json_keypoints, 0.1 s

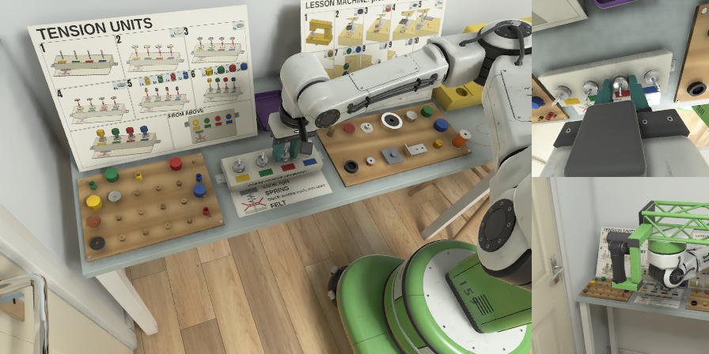R 451 -401 40, 0 0 -100, -100 -5 0, 32. Base. Camera 722 42 704, -26 -49 -83, -95 30 12
{"arm": {"points": [451.1, -401.9, 159.9, 477.1, -400.2, 39.9, 425.1, -402.5, 39.9]}, "base": [0.0, 0.0, 0.000]}

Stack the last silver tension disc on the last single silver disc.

{"arm": {"points": [451.0, -402.1, 163.8, 477.1, -400.2, 43.8, 425.1, -402.6, 43.8]}, "base": [-0.2, -0.1, 0.000]}
